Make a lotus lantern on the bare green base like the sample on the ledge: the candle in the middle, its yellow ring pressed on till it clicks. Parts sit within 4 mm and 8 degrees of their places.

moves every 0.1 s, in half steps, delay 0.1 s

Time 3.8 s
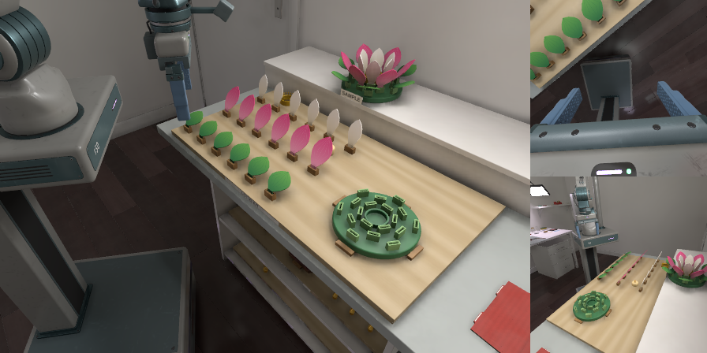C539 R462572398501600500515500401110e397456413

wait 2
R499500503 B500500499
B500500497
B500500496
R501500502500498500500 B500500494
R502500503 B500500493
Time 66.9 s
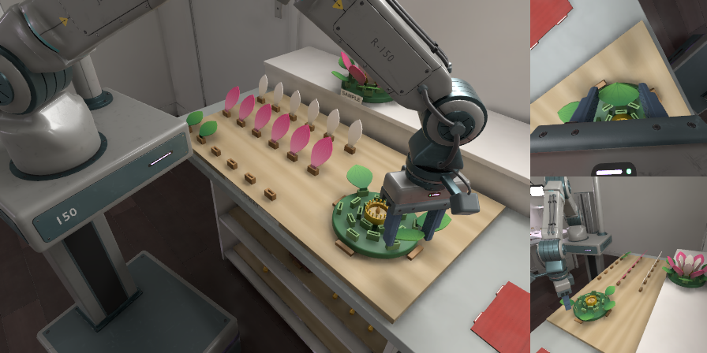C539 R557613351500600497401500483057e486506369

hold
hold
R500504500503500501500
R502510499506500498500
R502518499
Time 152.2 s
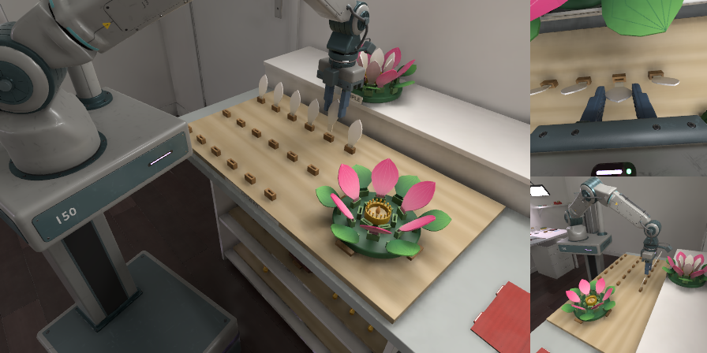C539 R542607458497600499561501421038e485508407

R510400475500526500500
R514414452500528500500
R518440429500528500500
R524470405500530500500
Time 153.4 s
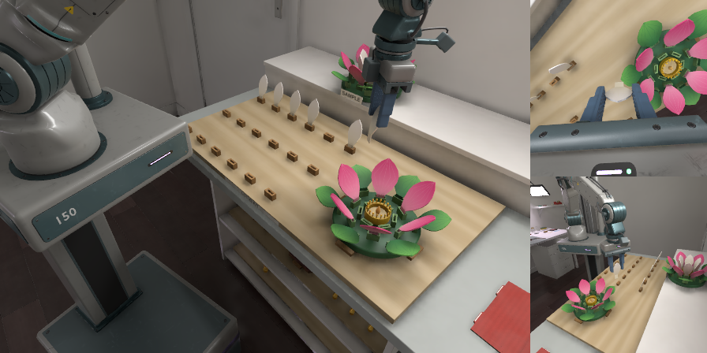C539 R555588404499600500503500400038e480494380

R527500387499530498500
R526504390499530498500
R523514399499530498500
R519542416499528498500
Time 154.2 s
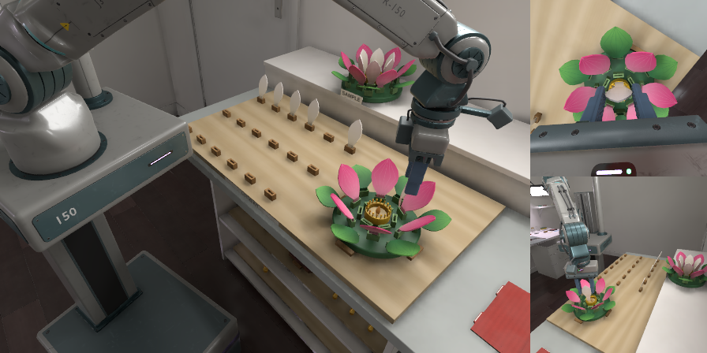C539 R563604373500600500467500406038e485504368

R500528500
R500514500
hold
hold
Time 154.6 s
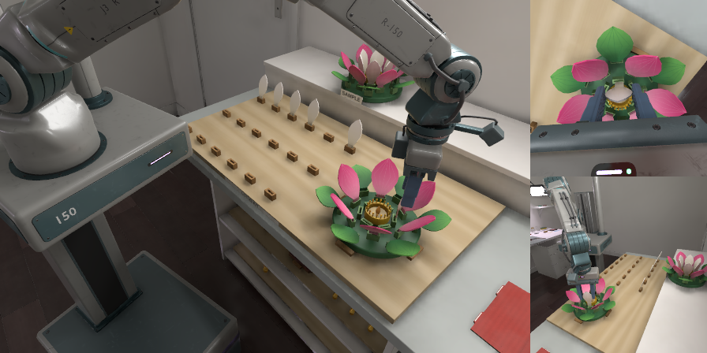C539 R563608373501600499466500406038e486506368

hold
R500500500503500498500
R500502500504502495500
R500506500
R500508500
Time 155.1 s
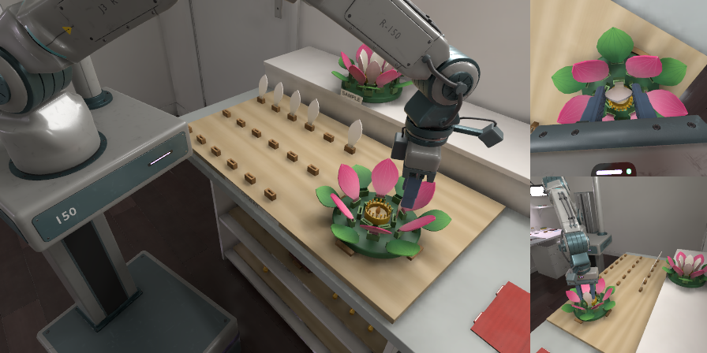C539 R563608373503600501465502406038e485505367

R500516500
R500520500
R498522501
R497530502
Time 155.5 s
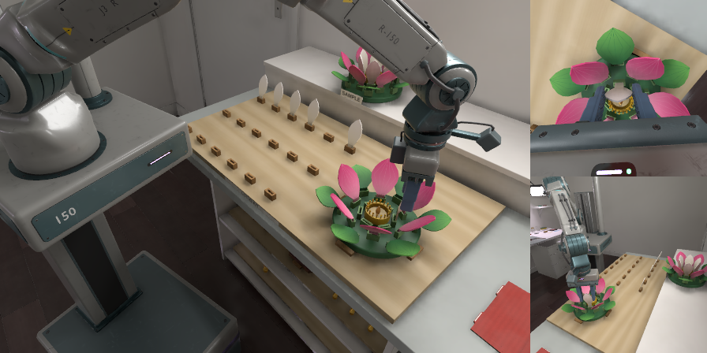C539 R563611373503600501465502406038e486507367

hold
hold
hold
R498500501
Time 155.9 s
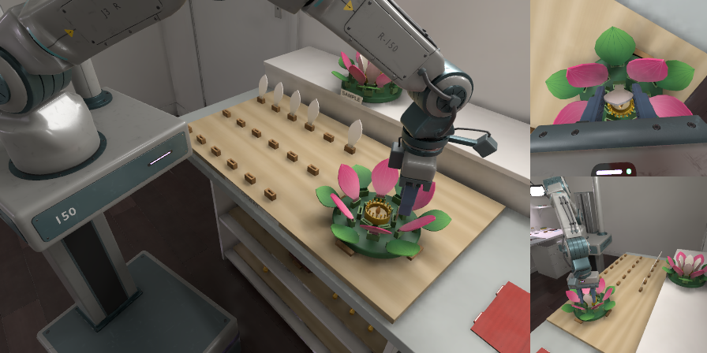C539 R563613373503600501465502406038e487508367

R498490501
R496484501501500497500
R496482501
R496490501501500497500
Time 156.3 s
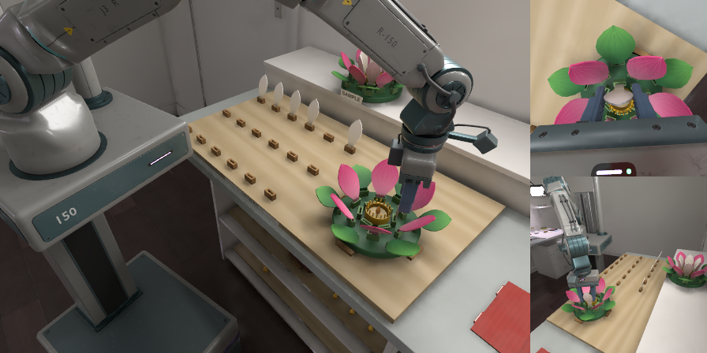C539 R562611373504600501465503406038e486506367

R500496500
hold
hold
R500506500499498503500
R500512500
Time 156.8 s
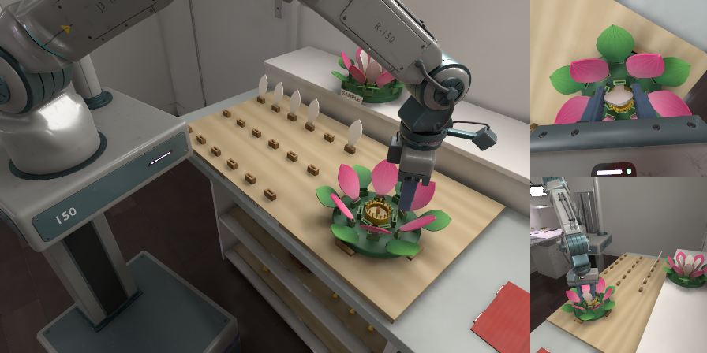C539 R562610373505600501465503406038e485505367

R498518501
R498520501
R498524501
R500524500
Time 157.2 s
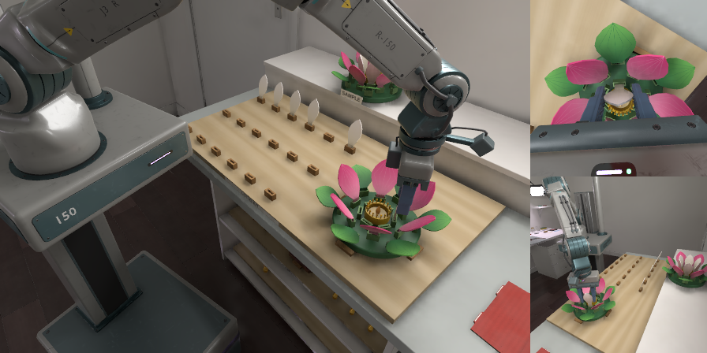C539 R562614373503600501466502406038e487508367

R500516500
hold
hold
R499500498500500500508
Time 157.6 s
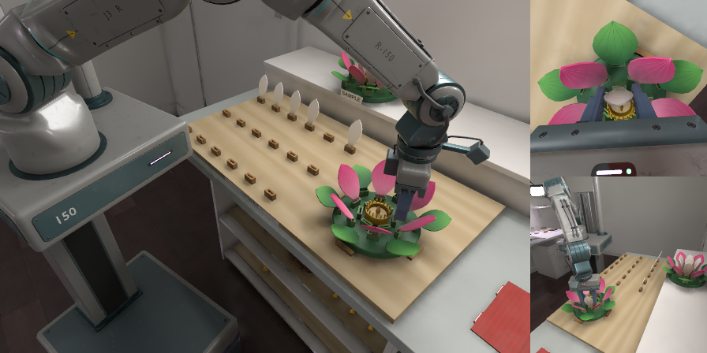C539 R562617374504600501466502406038e487509367

hold
hold
hold
R500496500
R500480500
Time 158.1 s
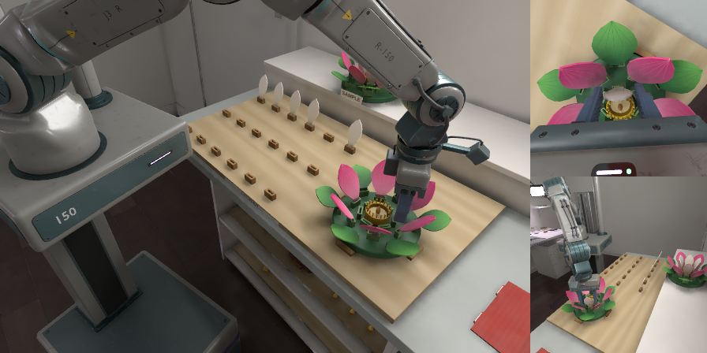C539 R562617373504600501466502406046e487509367

R500462500
R500450500
R497450499
R498448501
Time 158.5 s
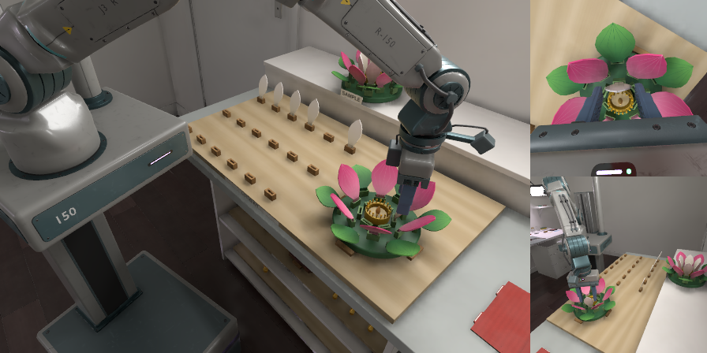C539 R562609373504600501466502406046e484504367

R497448507501498502500
R490454533501488502500
R479464564499480503500
R471480591499472503500
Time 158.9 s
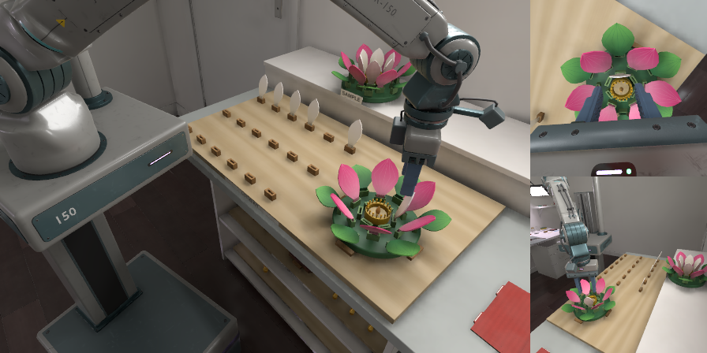C539 R561600376503600502469503405046e482499368

R467494603499470503500
R466504608499468503500e496488538
R465504611499466503500
R465504611499466503500
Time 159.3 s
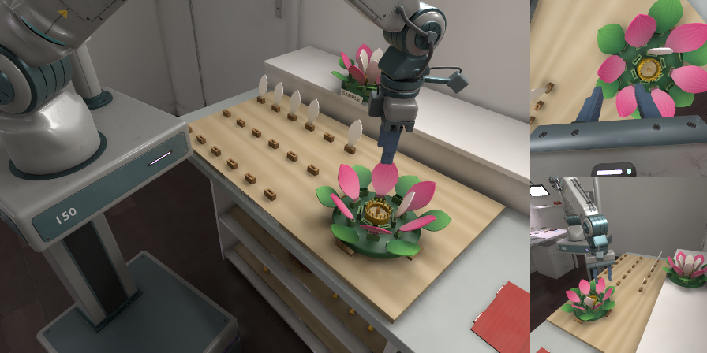C539 R554598399501600501492501400046e480495378

R465504611499468503500
R465504611499468503500
R466504608499468503500
R466504608499466503500
